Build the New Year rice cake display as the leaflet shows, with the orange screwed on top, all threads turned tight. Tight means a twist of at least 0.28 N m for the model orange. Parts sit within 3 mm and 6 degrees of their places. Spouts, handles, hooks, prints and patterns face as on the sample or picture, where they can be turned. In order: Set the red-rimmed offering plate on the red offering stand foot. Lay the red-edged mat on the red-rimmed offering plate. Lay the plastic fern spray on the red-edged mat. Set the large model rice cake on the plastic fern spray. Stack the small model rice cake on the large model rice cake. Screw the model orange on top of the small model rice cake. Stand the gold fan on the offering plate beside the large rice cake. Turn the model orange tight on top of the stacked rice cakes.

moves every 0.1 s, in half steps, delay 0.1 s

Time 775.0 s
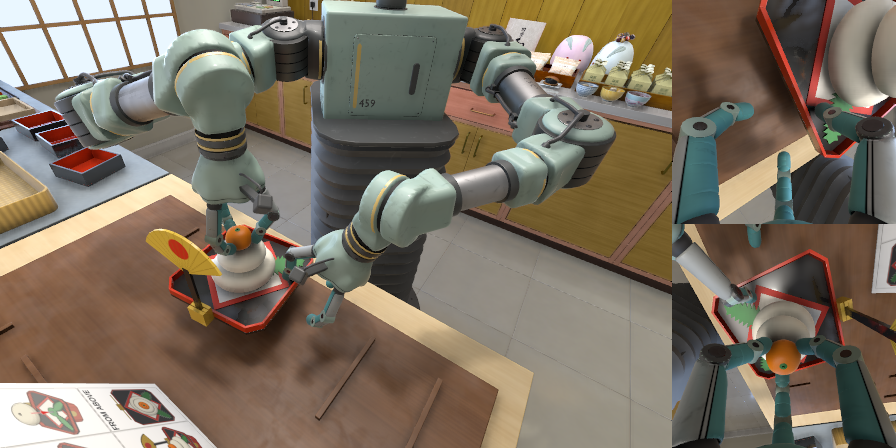C539 R466589345500600500402500481033t500477645i519513645m475512645e409555378 L494613339456588517418453532078t500547647i541477647m459476647e584551358

Ri462478469m541478471 L493498481
L494500483
L494500483
R502508503 L493500485
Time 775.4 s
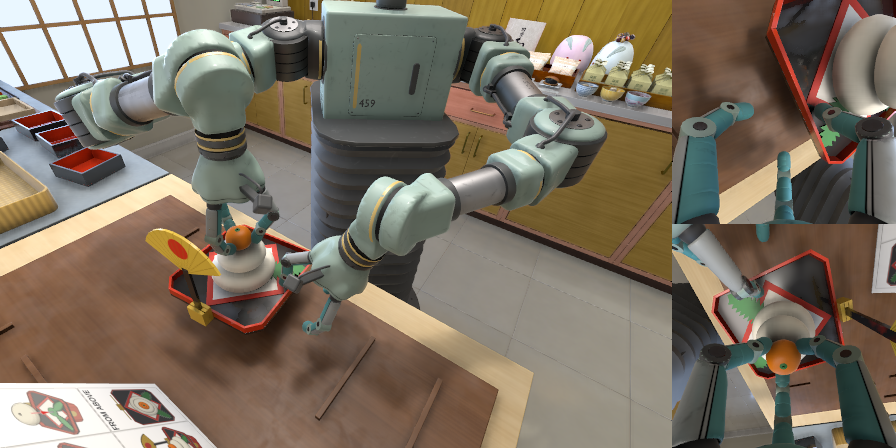C539 R465589345500600500402500481033t500477645i519513645m476512645e409555378 L493612336456588517418452532078t500547646i541477647m459476647e581551358

L494498487
L495498492
L497498495499500498500t500501501
hold
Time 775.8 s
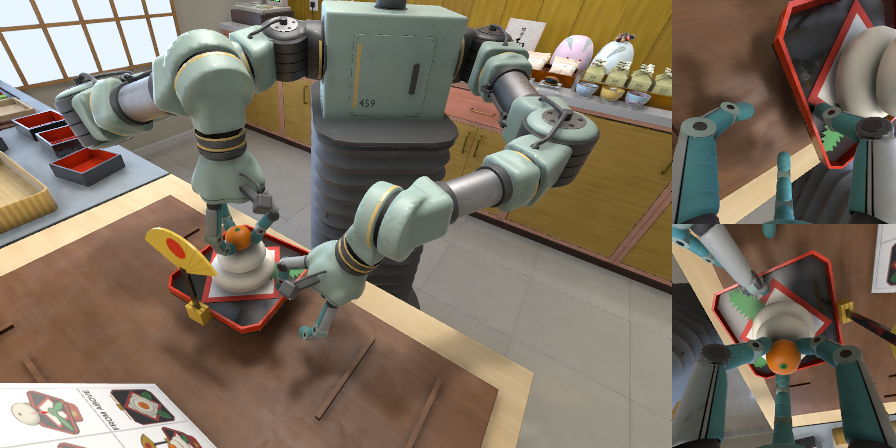C539 R465589345500600500402500481033t500477645i519513645m476512645e409555378 L492612334456588517418452532078t500547646i541477647m459476647e579551358

hold
Lt500502500
hold
hold
hold
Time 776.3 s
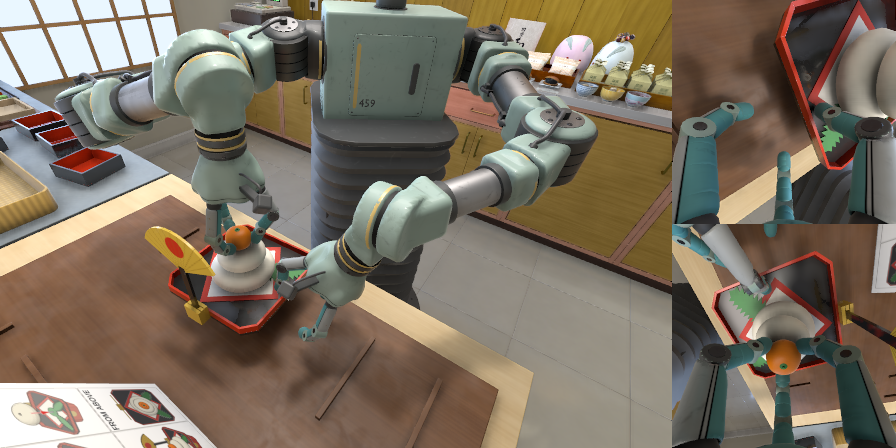C539 R465589345500600500402500481033t500477645i519513645m476512645e409555379 L492612333456588517418453533078t500547647i541477647m459476647e578551358

L500500500
L499500498
L497500495
L494500494
Rm541479471 L494500494
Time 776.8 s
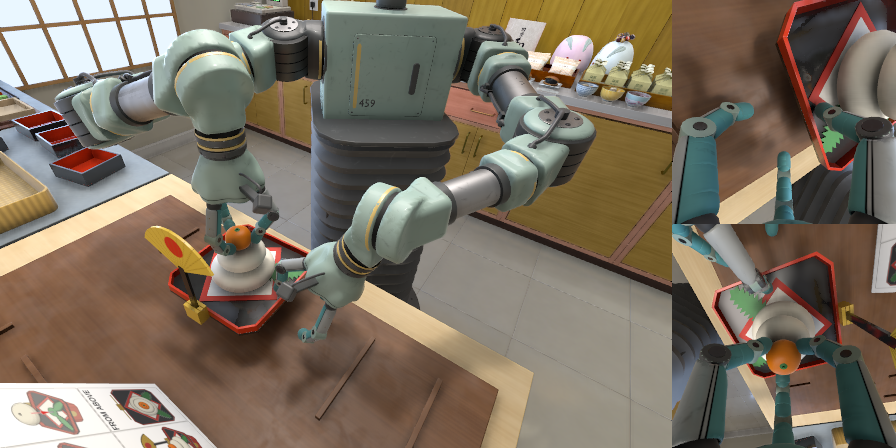C539 R465589345500600500402500481033t500477645i519513645m476512645e409555379 L492612332456588517418453533078t500548647i541477647m459476647e578551359

hold
hold
L501498502
L506498506
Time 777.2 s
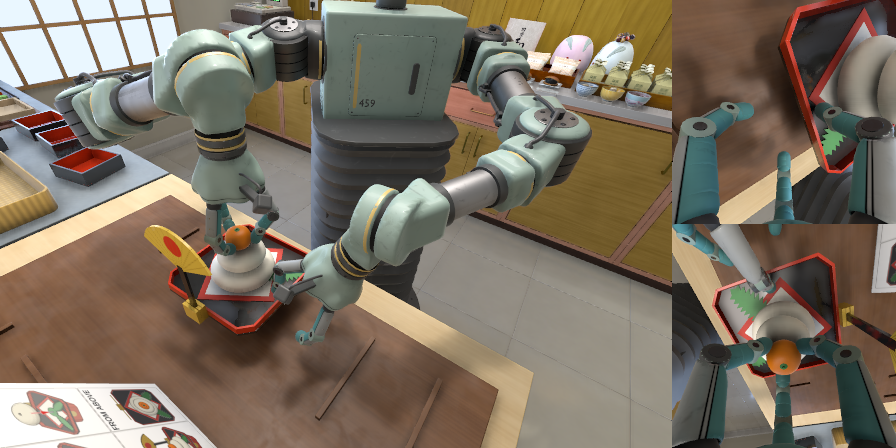C539 R465589345500600500402500481033t500477645i519513645m476513645e409555379 L491612332456588517418453533078t500547647i541477647m459476647e576551359

L510496512
L514498517
L516498521
L516498521
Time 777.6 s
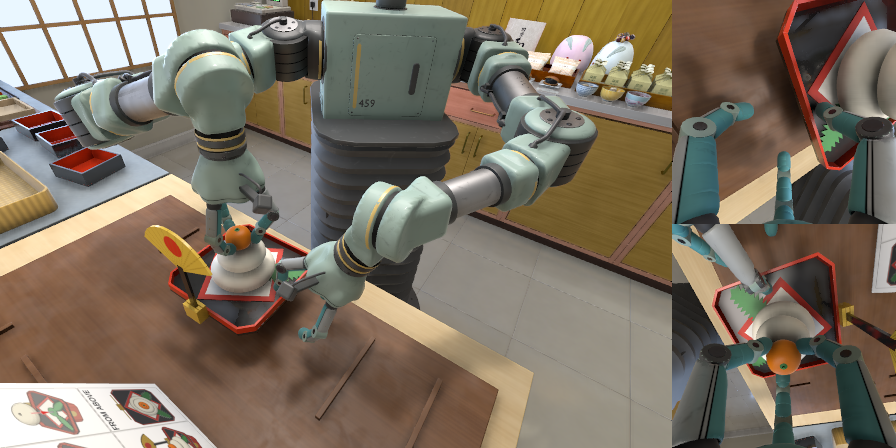C539 R465589345500600500402500481033t500477645i519513645m476513645e409555378 L492612333456588517418453533079t500548647i541477647m459476647e578551358

Rt500531482i462477468 L513496520t500499500
L509496518
L505498516
hold
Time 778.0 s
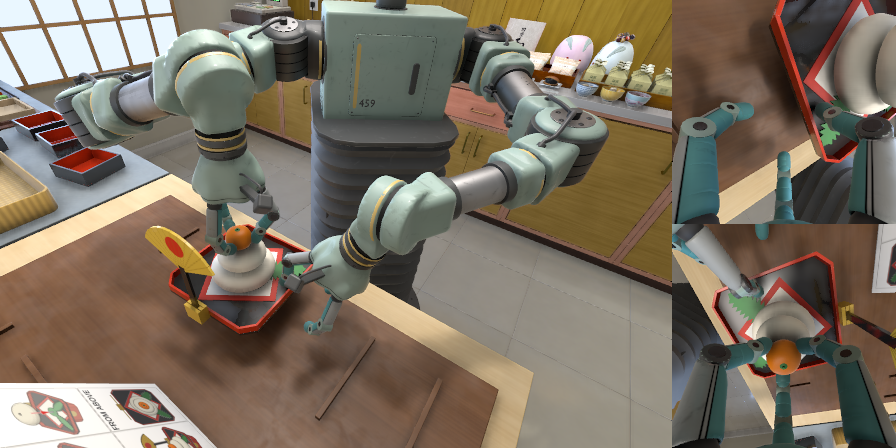C539 R466589345500600500402500481033t500477645i519512645m476513645e409555378 L494612336456588517418453533078t500548647i541477647m459476647e581551358

hold
hold
hold
hold
R501506502500516500500 L500496500
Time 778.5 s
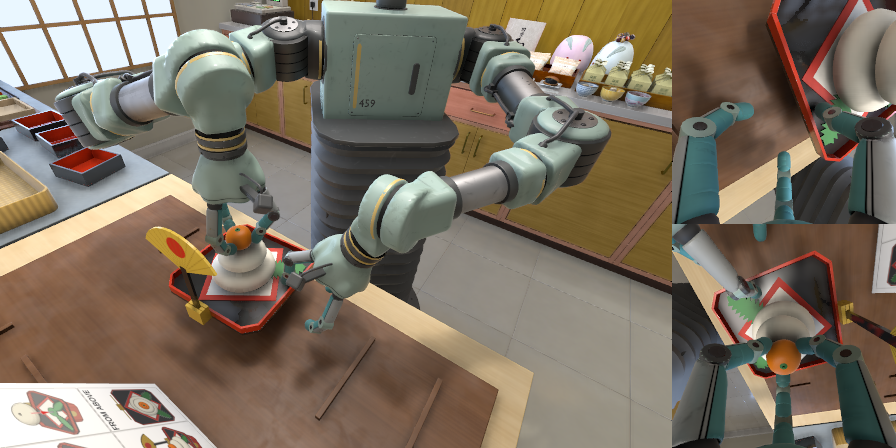C539 R466589346500600500402500481033t500477645i519512645m476513645e409555378 L494612337456588517418453533078t500548647i541477647m459476647e582551358

R501504502500538500500 L501492497t500499500
R498504501500570500500 L498486494t500499499
R498504501498594501500 L498480494500498500500
R498504501497614499500 L497474495t500501500
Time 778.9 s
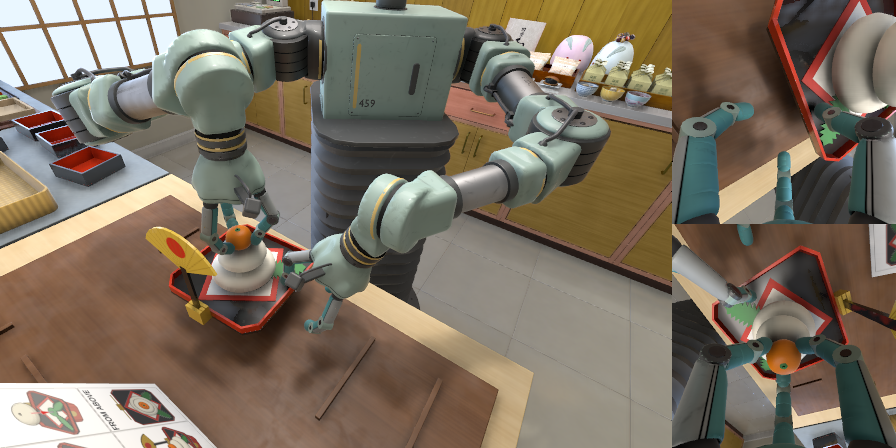C539 R465589345500600501400500503033t500477645i519512645m476513645e409553379 L494611336456588517418453532078t500547646i541477647m459476647e582550358

R498504501497622499500 L496468498500496500500
R497504502499628498500 L494464499500496500500
R497504502500628500500 L493464500500494500500
R497504502500624500500e494482506 L491466501
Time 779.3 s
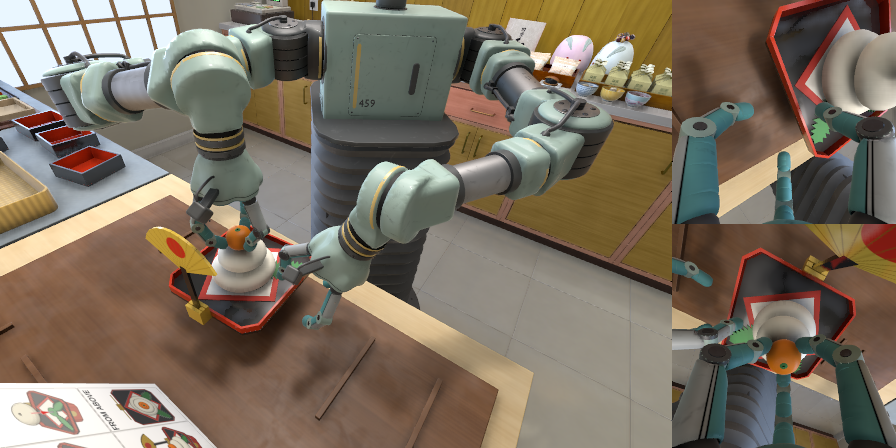C539 R465589345500600500423500564033t500477645i520512645m476513645e407548380 L493607335456588516417453531078t500548647i541477647m459476647e581547358

R497504502498614501500 L488468503498496501500
R498504504498596501500i461479468m540477472 L486474504498496501500
R499504503498574501500 L487482506
R499504503498546501500
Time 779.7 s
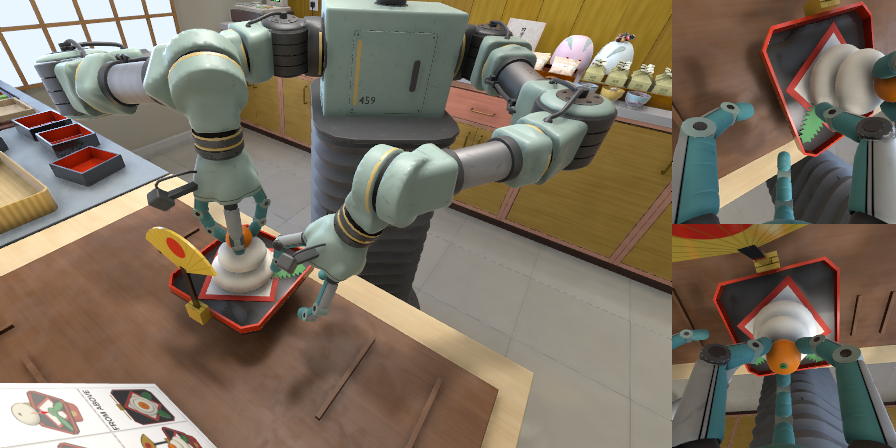C539 R465589346500600500474500597033t500477645i519512645m476513645e406544381 L491602335456588515417453529078t500548647i541477647m459476647e580544358

L498492504500498500500
L501496502
hold
hold
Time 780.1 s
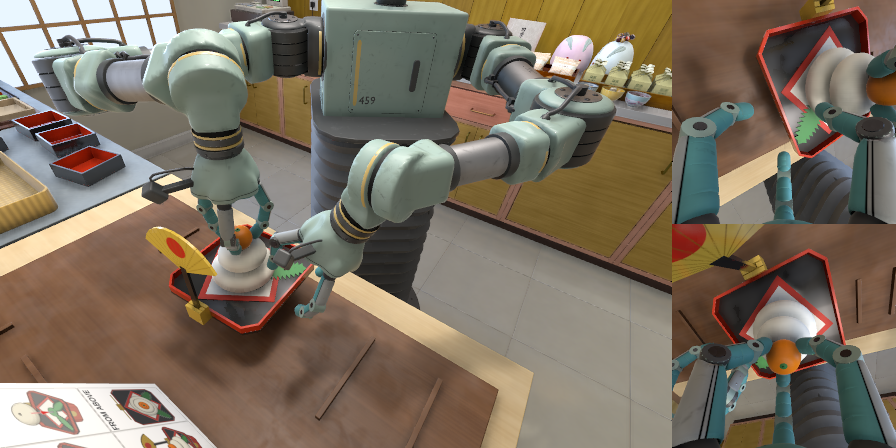C539 R465589346500600500488500599033t500477645i519512645m476513645e405543381 L490601335455588514416453528078t500548647i541477647m459476647e579543358

hold
R501502502t500517492i477488487m523487489
R502498503t500499500i499500500m501500500
R502496503t500499500i501500500m499500500
R503496505t500498500i502501500m499501500
R503494505t500497500i502501500m498501500
R505494504500500500500t500494500i506504500m496503500
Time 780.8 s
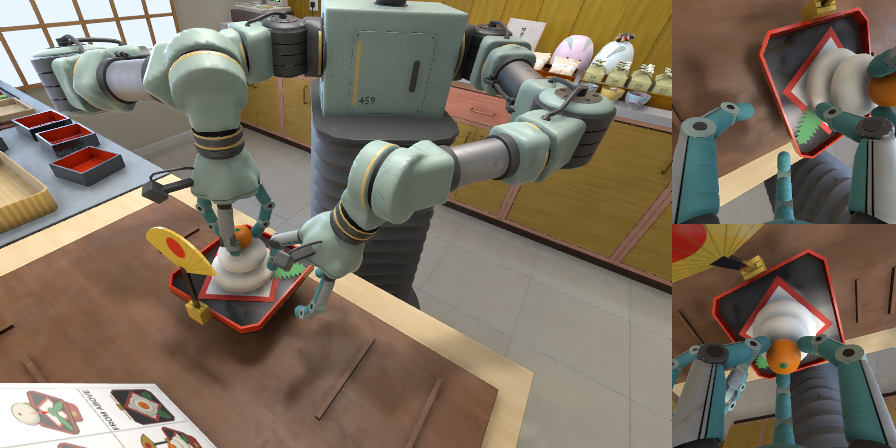C539 R465589346500600500488500599039t500474645i522513645m474514646e405542381 L490602335455588515416453528078t500548647i541477647m459476647e579543358

Rt500492501i508504501
R502494503500496500500t500495501i506503501
R502496503500480500500
R501496502500458500500t500499501
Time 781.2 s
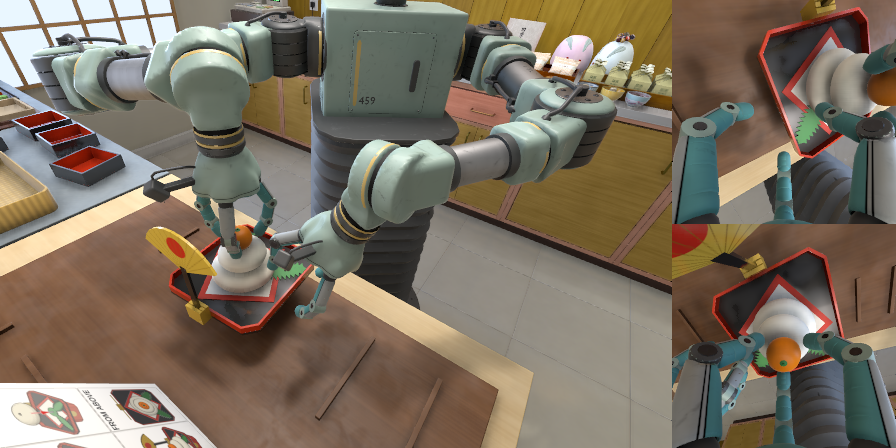C539 R465589346500600500487500599052t500466646i529517646m470517646e406542381 L490602335455588514416453528078t500548647i541477647m459476647e580543358

R501496502500426500500i501500500
R501496502498400501500
R502496503498382501500m500501501
R502498503499374503500
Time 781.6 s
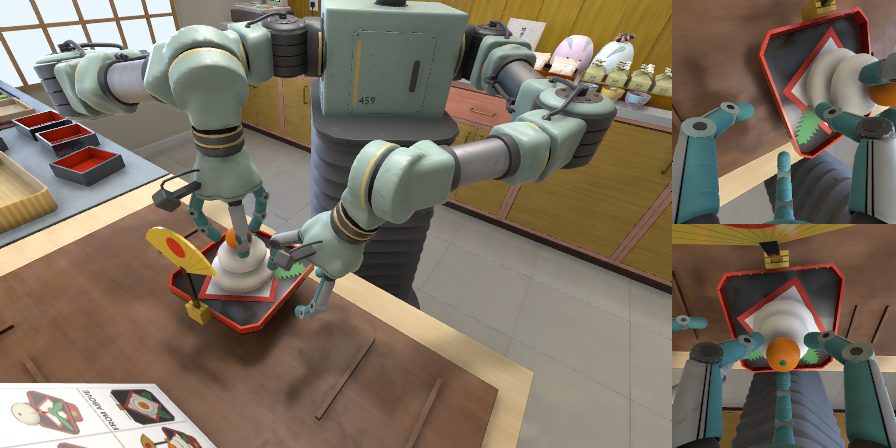C539 R465589346500600500449500586053t500465647i530517646m470517646e406544381 L490602335455588514416453528078t500548647i541477647m459476647e580543358

R502498503501372502500
R504498502501376502500
R504498502500388500500
R502498503500408500500
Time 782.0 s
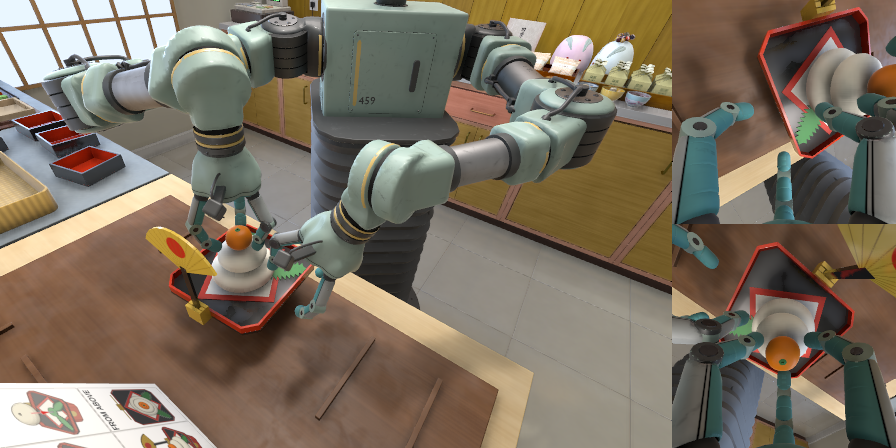C539 R465589346500600500406500533053t500465647i530517646m470518647e407549380 L490602335455588514416453528078t500548647i541477647m459476647e580543358

R501496502500440500500
hold
hold
hold
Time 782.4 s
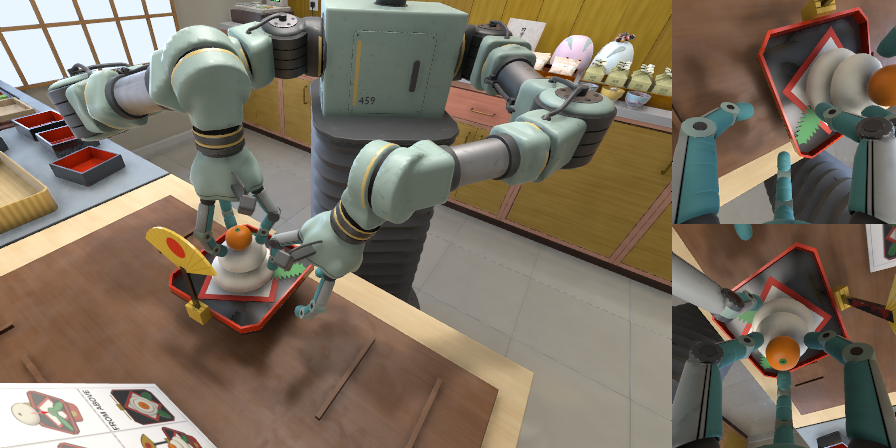C539 R465589346500600500400500500053t500465647i530517646m470518647e408552380 L490602335455588514416453528078t500548647i541477647m459476647e580543358

hold
R504498502498484501500t500505500i497498501m504497500 L502498499500502500500
R506498501498470501500t500506500i496498501m505497500 L502498492500506500500
R506498501500470500500t500506500i496498500m505497500 L501500483500510500500
R506496501500482500500t500506500i495497500m505497500 L498504475500512500500
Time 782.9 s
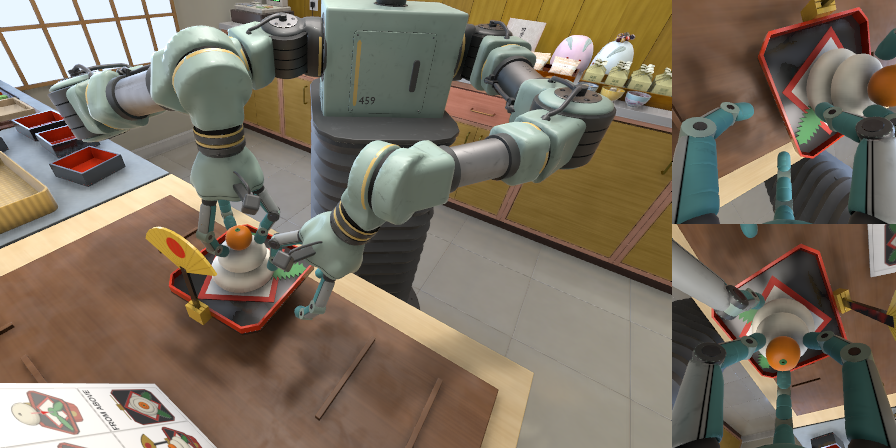C539 R465589346500600500400500493047t500469647i528516647m472516647e408552379 L490602335456588515416453529078t500548647i541477647m459476647e579543358

Rt500506500i495497500m505497500 L494510468500516500500
Rt500506500i495497500m505497500 L487514465500518500500
Rt500500499i495497499m501500499 L483518463500520500500
Rt500508497i491495496m510494496 L481522467498520501500
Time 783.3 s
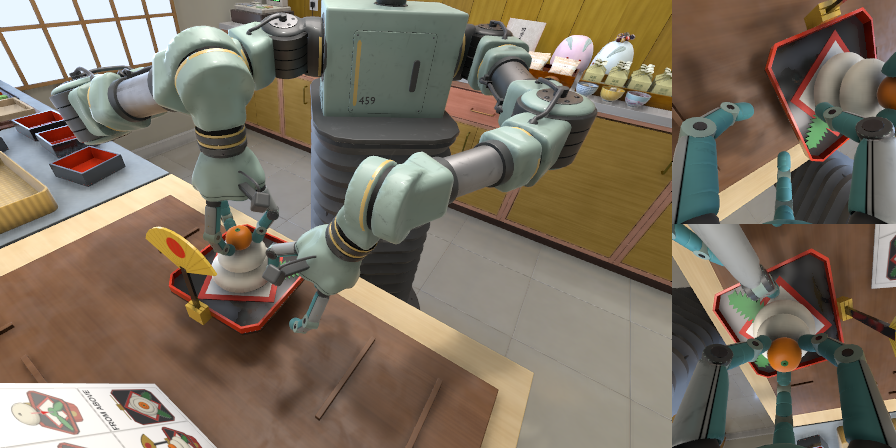C539 R466589346500600500401500485037t500475647i523514647m476514648e409553379 L489603330457588519419453535078t500548647i541477647m459476647e573544359

Rt500521490i475485486m527484485 L480526472498518501500
Rt500528486i469482479m534481478 L483526480498516501500
Rt500526486m533481479 L487526487500512500500
R501496502 L491524494
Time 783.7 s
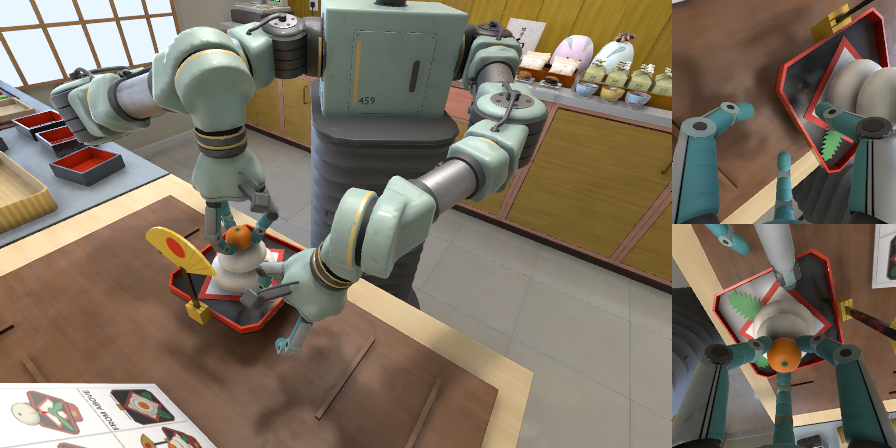C539 R466589346500600500401500485034t500476646i521512646m477513647e409553379 L485608324459588523423453544078t500548647i541477647m459476647e559547361

R501498502t500525487 L496520500
R501502502 L500516504
R501506502t500527486i468482479m534480478 L504510507
R501508502t500530483i465480474m537479473 L507506507
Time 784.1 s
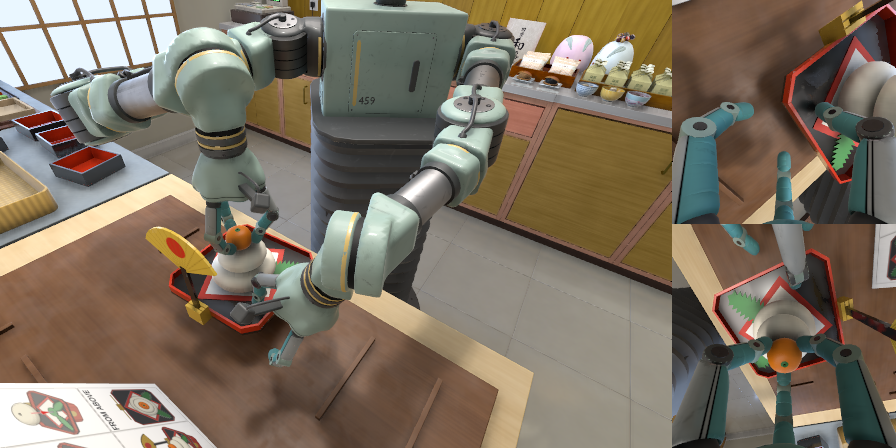C539 R466589346500600500401500485033t500477646i521512646m477513647e409553379 L484612323460588525425453546078t500548647i541477647m459476647e550550364

R501512502t500532481i462478470m540477469 L511502510
R501514502t500534479i460477468m541476467 L515500512
L517500515t500499500
Rt500533480 L518498517498496501500
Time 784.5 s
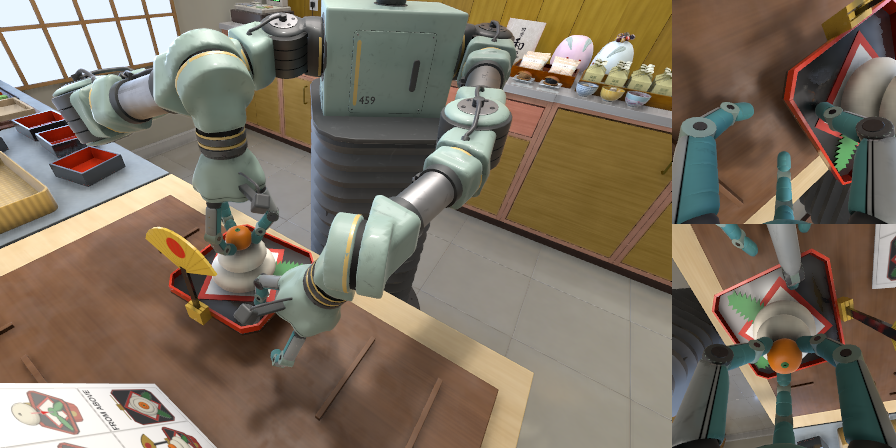C539 R466589346500600499401500485033t500477646i521512646m477513646e409554379 L485613324460588525425453546079t500548647i541477647m459476647e553550364

L519498519
L521500522500494500500
L520500523500494500500t500498500
L518500524500494500500
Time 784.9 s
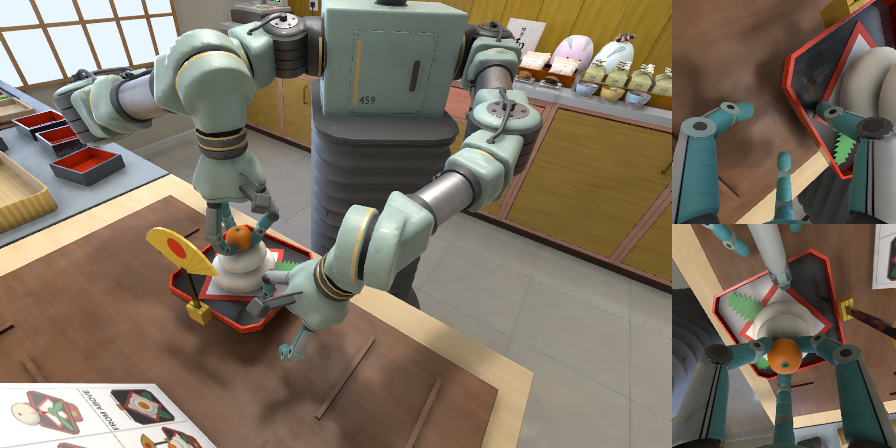C539 R466589346500600499401500485033t500478646i521512646m478513646e409554379 L487612326459588523424453545079t500549647i541477647m459476647e562550361

L518500524499494498500t500497500
R499512503 L515500524499494498500
L514500522499494498500
L513500520500496500500t500497500
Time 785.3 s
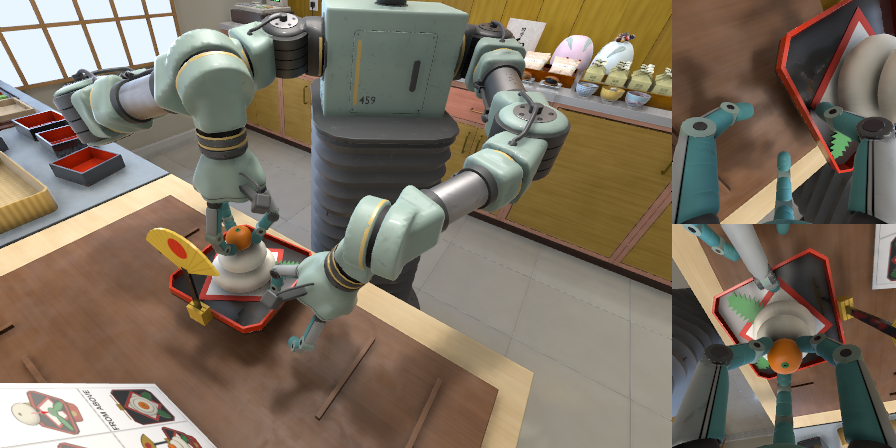C539 R466589346500600499401500485033t500478646i521512646m478513646e409554379 L490612329458588522422453542079t500549647i541477647m459476647e570550359

L511500517t500496500
L509500513502498499500
hold
hold
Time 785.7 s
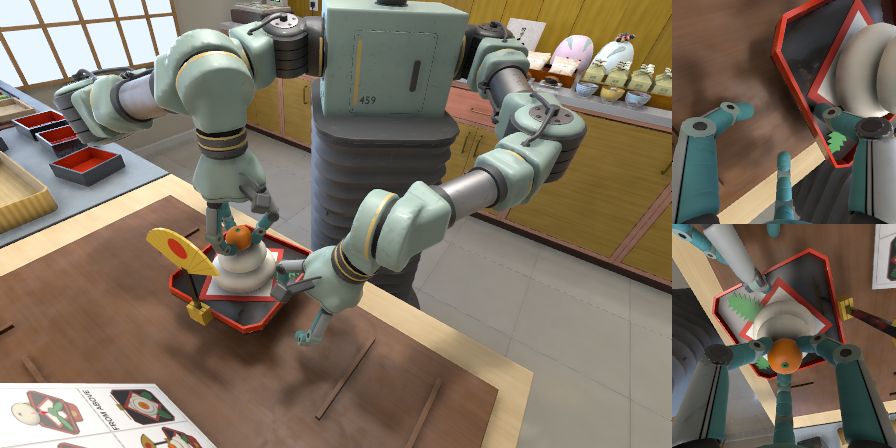C539 R466589346500600499401500485033t500478646i521512646m478513646e409554379 L492613332457588521422452540078t500547647i541477647m459476647e574550359

Ri460479468m540476468
Lt500498500
hold
hold
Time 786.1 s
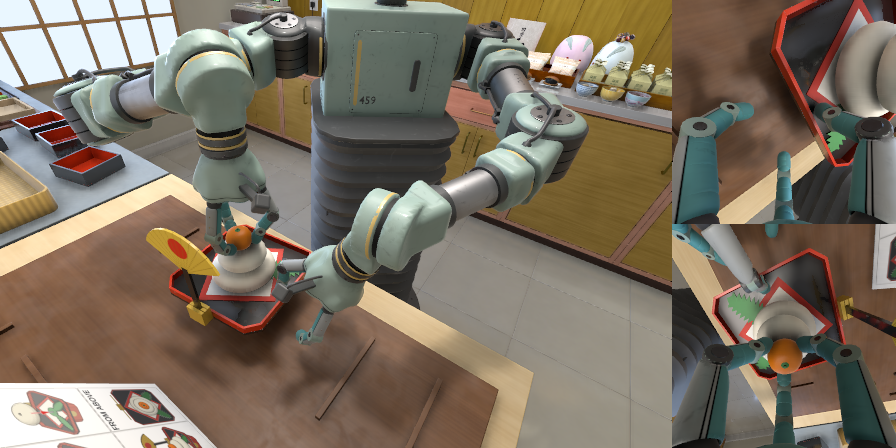C539 R466589346500600499401500485033t500478645i521512646m478513646e409554379 L492613332457588521421453539078t500547647i541477647m459476647e575550359

R499508503t500518492i477488488m523486488 L499494503
R499504503t500499500i499500500m501500500 L498490501499502498500
R499500503t500499500i501500500m499500500 L495484496499504498500
R500496504t500498500i502501500m498501500 L494482490t500500499
R500494504t500497500i502502500m498501500 L490482485500506500500t500502500
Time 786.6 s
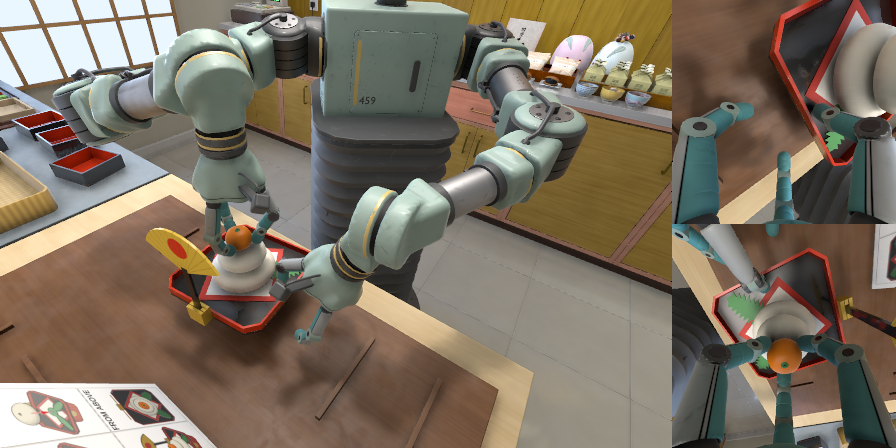C539 R465589346500600500401500485037t500475646i523513646m475514646e409553379 L491611332458588521421453540077t500545647i541477647m459476647e574549359

R500492504t500492500i506504500m495504500 L490486480498506501500
Rt500491500i506504500m495503500 L485490476498508501500
R502494503500504500500t500494500 L482494476498508501500
R502496503500520500500 L480498477
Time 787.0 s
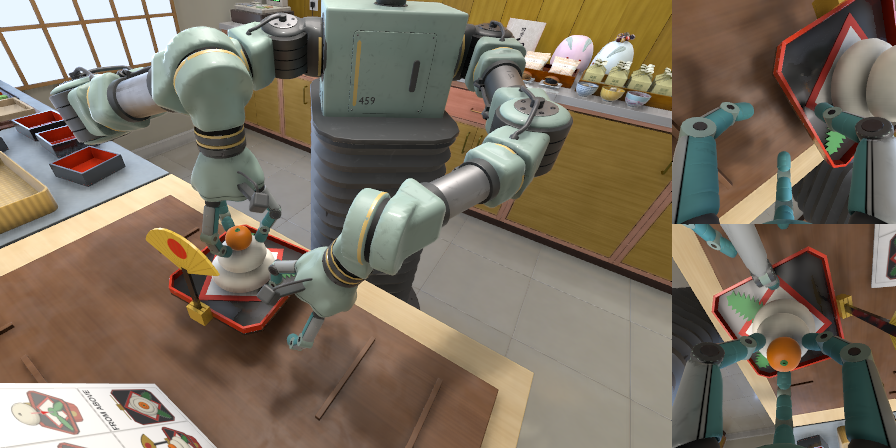C539 R465589346500600500401500485051t500467646i528517646m471517646e408553379 L489610328459588523423453543078t500547647i541477647m459476647e569548359

R502496503500542500500 L481502481500504500500
R502496503500572500500 L484504486
R504496502500598500500 L487506491500502500500
R504496502500614500500 L493506497
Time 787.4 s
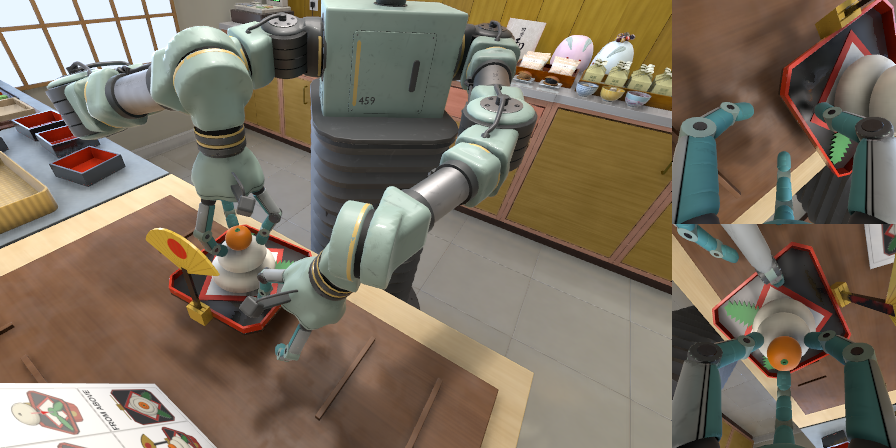C539 R465589346500600500401500510053t500466646i530517646m470517646e408551379 L486610324460588524424453545078t500547647i541477647m459476647e558548362

R503498501500622500500 L496506500
R501498502499624498500
R501498502499626498500
R502496503499626498500
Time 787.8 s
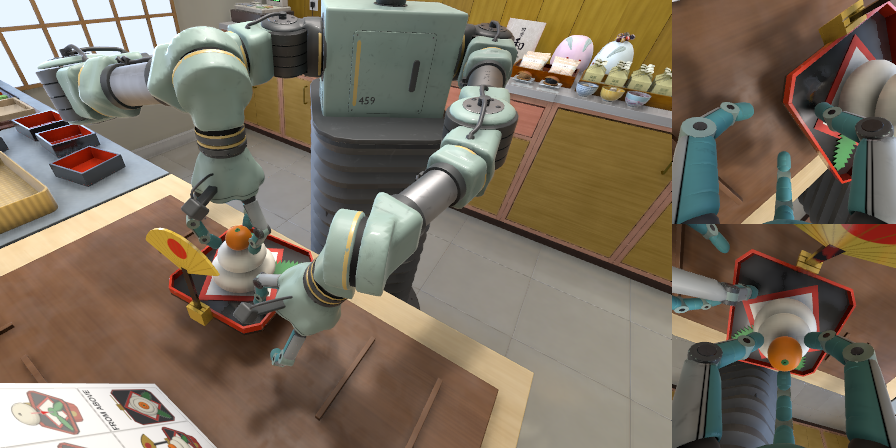C539 R465589346500600500429500570053t500466646i530517646m470517646e407545380 L484612323460588524424453545078t500547647i541477647m459476647e553549363

R502496503500622500500
R502496503500606500500
R501496502500584500500
R501496502500552500500
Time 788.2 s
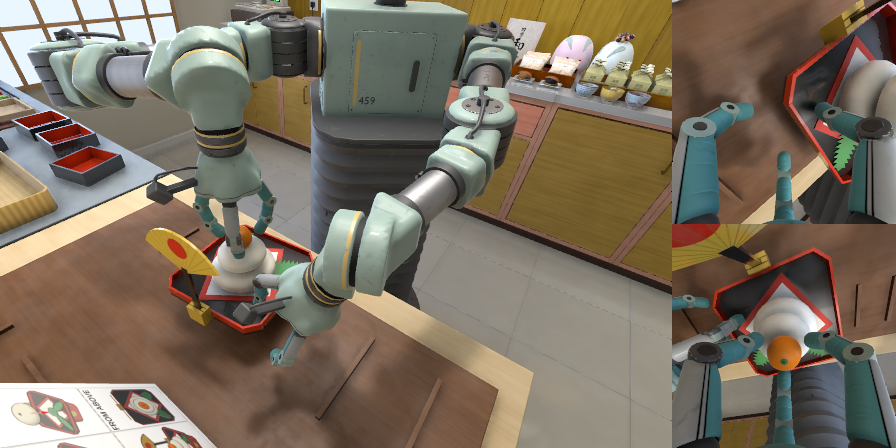C539 R465589346500600500486500599053t500466646i530517646m470517646e406540381 L484612323460588524424453545078t500547647i541477647m459476647e553549363

hold
hold
hold
hold
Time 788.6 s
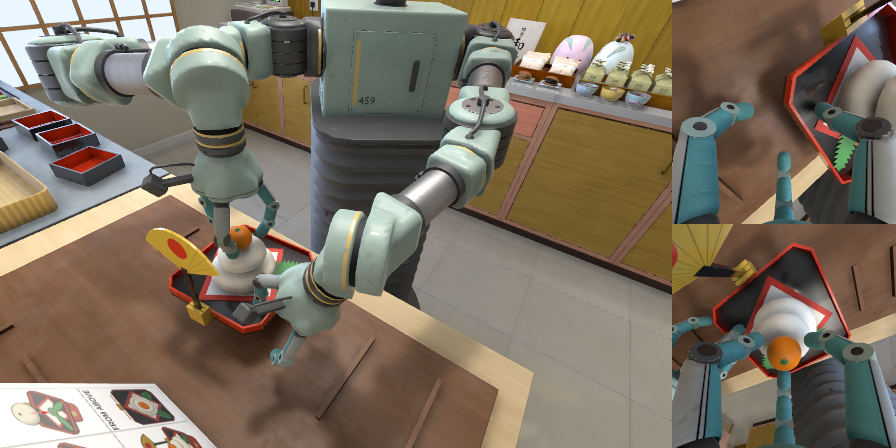C539 R465589346500600500503500600053t500466646i530517646m470517646e405539381 L484612323460588524424453545078t500547647i541477647m459476647e553549363

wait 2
L505496508
L506496510
hold
R504498502
hold
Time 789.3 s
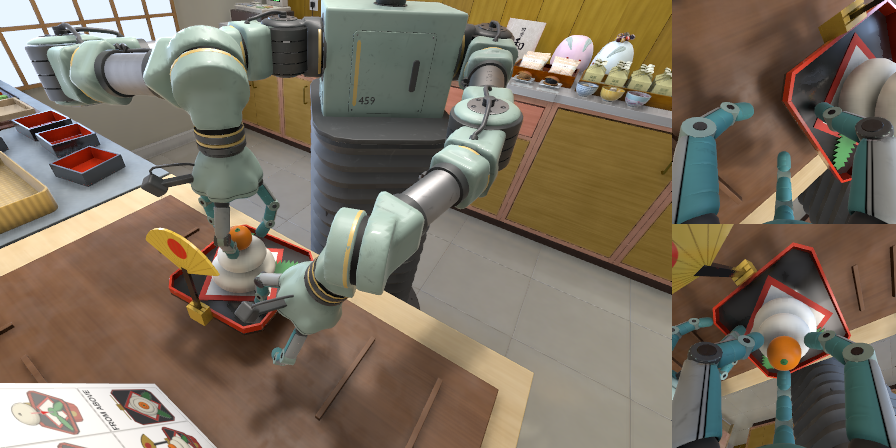C539 R465589346500600500503500600053t500466646i530517646m470517646e405539381 L485612324460588524424453545078t500547647i541477647m459476647e555549363

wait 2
Rt500504500i497498500m504498500
hold
Ri497498500m504498500
Rt500504500i497498500m504498500 L503496505
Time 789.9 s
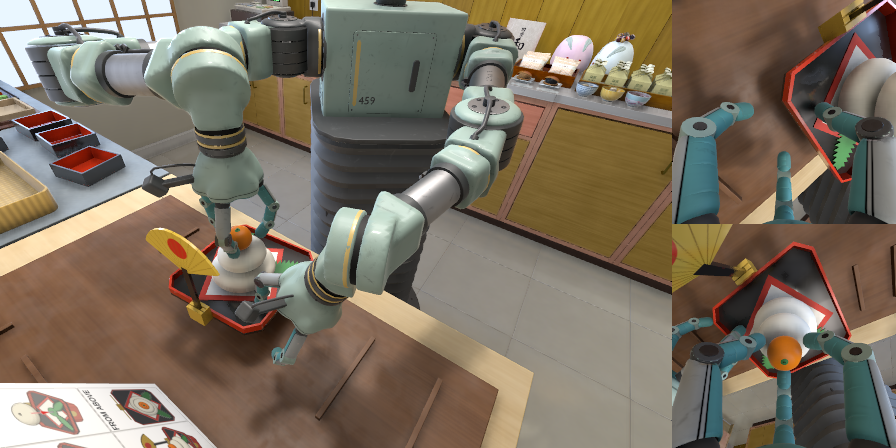C539 R465589346500600500503500600048t500468646i528516646m472516646e406539381 L485612324460588524424453545078t500547647i541477647m459476647e555549363

Ri497498500m504498500
Rt500504500i497498500m504498500
Rt500503500i497498500m504498500
Rt500501500i497498500m504498500
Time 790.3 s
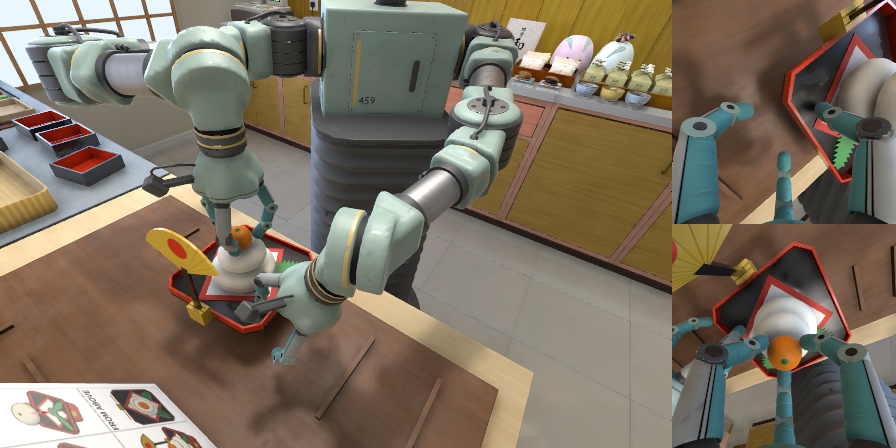C539 R465589346500600500503500600040t500472646i525514646m477514646e406539381 L485611324460588524424453545078t500547647i541477647m459476647e555549363

Rt500502500i497498499m503498499
Rt500516493i480488490m520488489
Rt500528485i466480477m534480476
Rt500534480i460477469m539477468
Rt500532481m538478469
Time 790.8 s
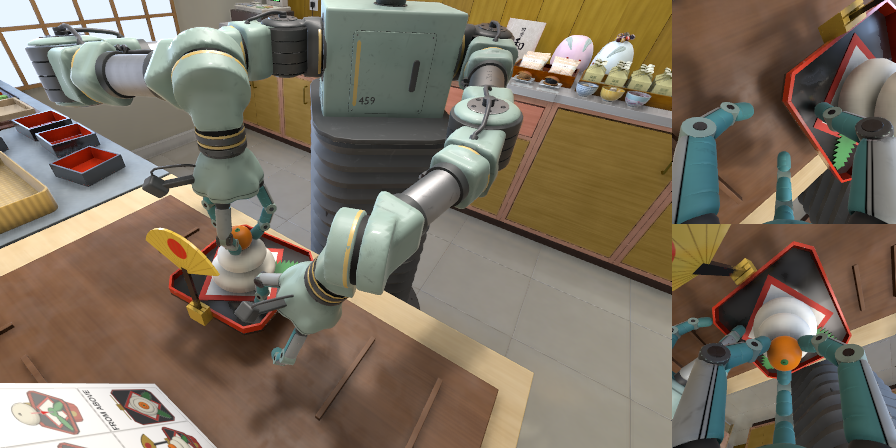C539 R465589346500600500503500600033t500475645i522513645m480512645e406539381 L485611323460588524424453545078t500547647i541477647m459476647e555549363

hold
hold
Ri462477470
hold
hold
hold
R502498503
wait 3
R499504503500482500500
R500508504500458500500
R500508504500424500500
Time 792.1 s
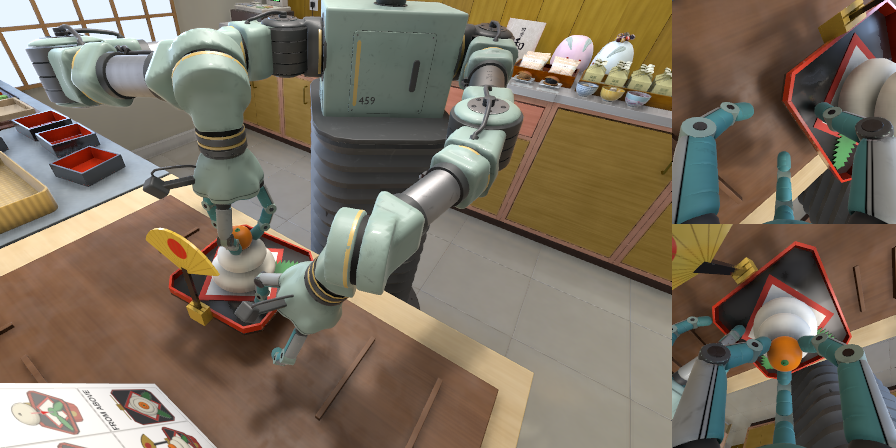C539 R465589346500600500499500600033t500476645i522513645m480512645e406539381 L485611324460588524424453545078t500547647i541477647m459476647e555549363

R500508504499396503500
R500508504501378502500
R500508504501368502500
R500506504501364502500
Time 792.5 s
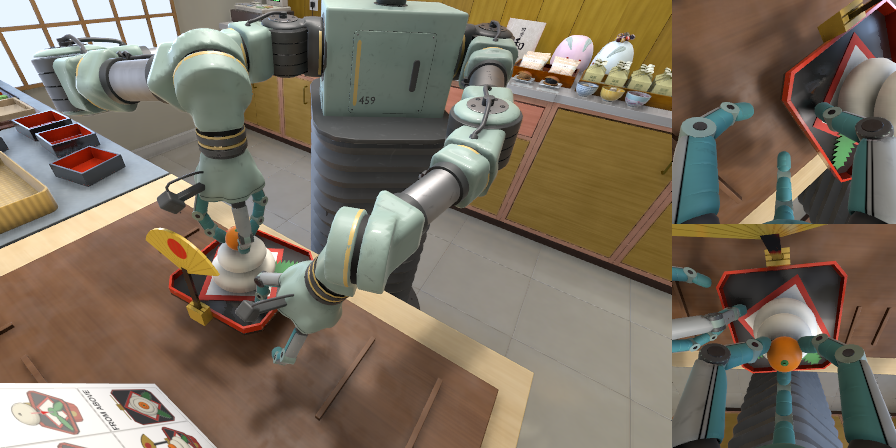C539 R465589346500600500447500585033t500476645i522513645m480512645e406542381 L485611324460588524424453545078t500547647i541477647m459476647e554549363

R500506504501362502500e508546495
R500506504501368502500
R500508504501376502500
R499508503500398500500
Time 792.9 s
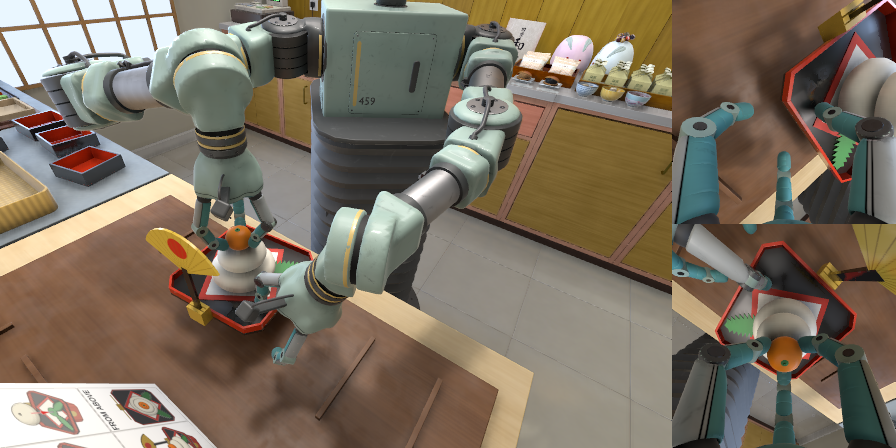C539 R465589346500600500403500526033t500476645i522513645m480512645e407548380 L485612324460588524424453545078t500547647i541477647m459476647e554550363

R499508503500422500500
R502508503500452500500
R502508503501474502500
hold
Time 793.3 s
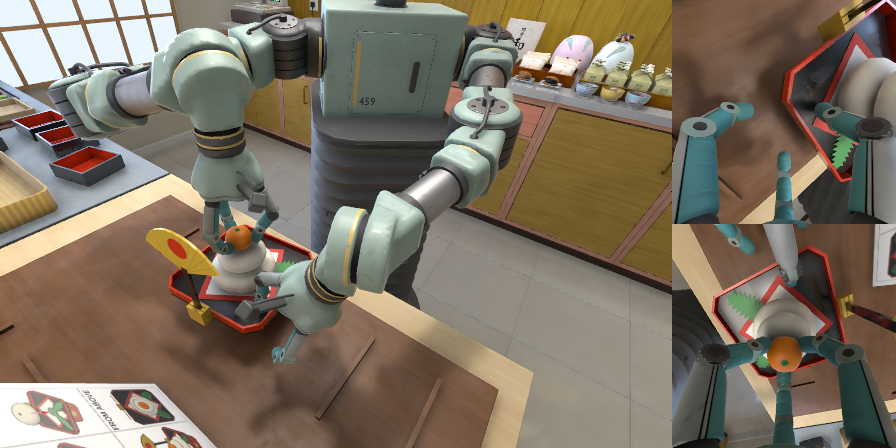C539 R465589346500600499401500485033t500476645i522513645m480512645e407552380 L485611324460588524424453545078t500547647i541477647m459476647e555549363

hold
Ri463475471m538479471
hold
L503498505
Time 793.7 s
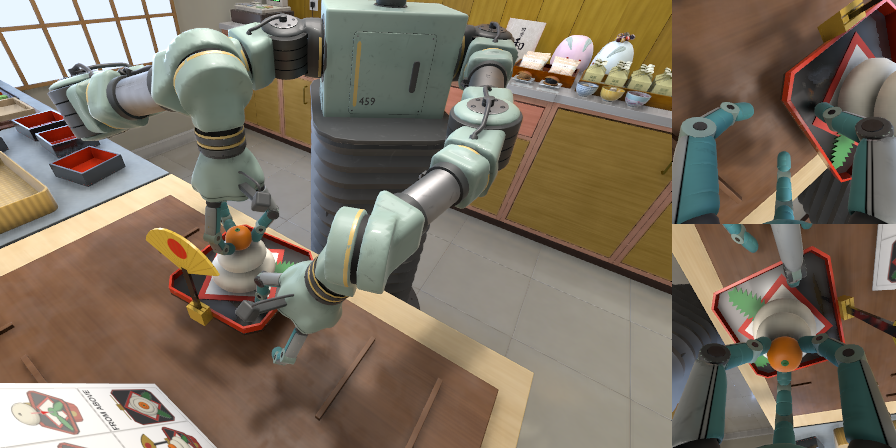C539 R465589346500600500402500482033t500476645i522513645m480512645e408552380 L485611324460588524424453545078t500547647i541477647m459476647e554550363

R502510503 L503502505
R502512503 L506504506
L508504509
L512502511
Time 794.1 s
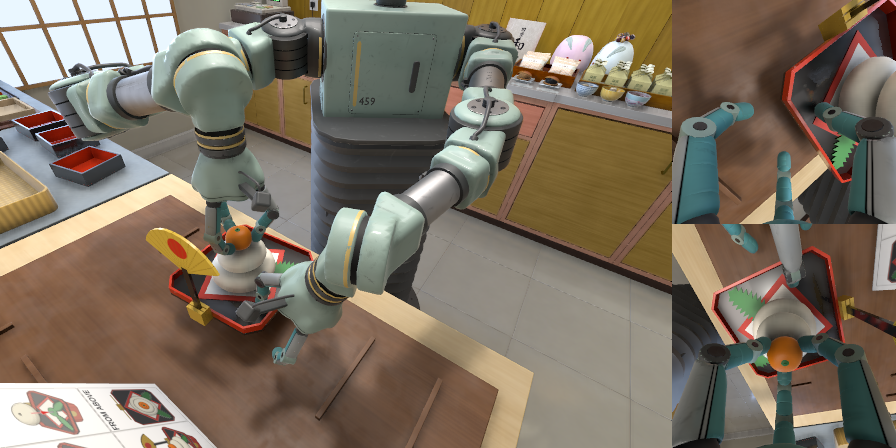C539 R465589346500600499402500482033t500476645i522513645m480512645e408552380 L485612324460588524424453545078t500547647i541477647m459476647e555550363

L516500514500498500500
L520500516500496500500
L520500520500494500500
L521500522500494500500
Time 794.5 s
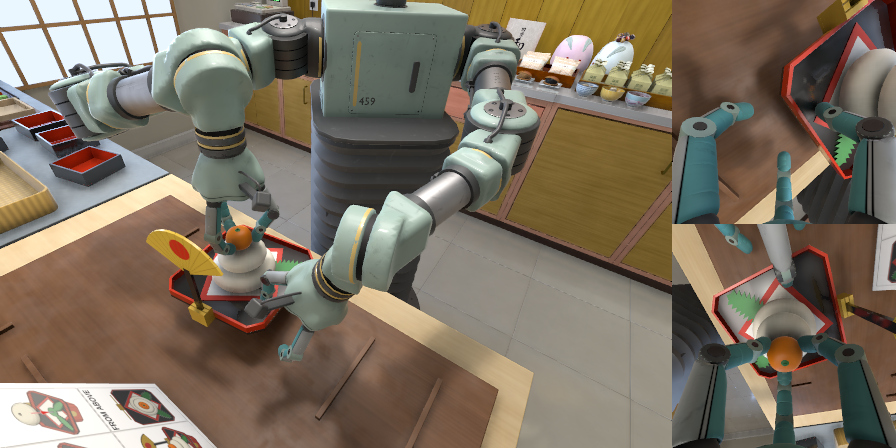C539 R465589346500600499402500482033t500476645i522513645m480512645e408552380 L487612326459588523424453544079t500548647i541477647m459476647e560550361

L520500523500494500500
L517500522500494500500
L515498524t500498500
L515498524500496500500
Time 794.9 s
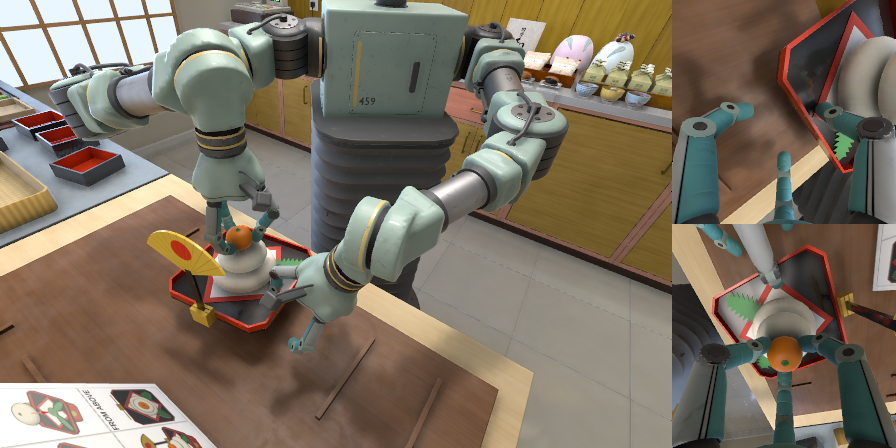C539 R465589346500600499402500482033t500476645i523513645m481512645e408552380 L490612329458588522422453541079t500549647i541477647m459476647e568550360

L515498524500494500500
L513498520t500498500
Rt500531482m536478471 L510500515
L505500511t500497500
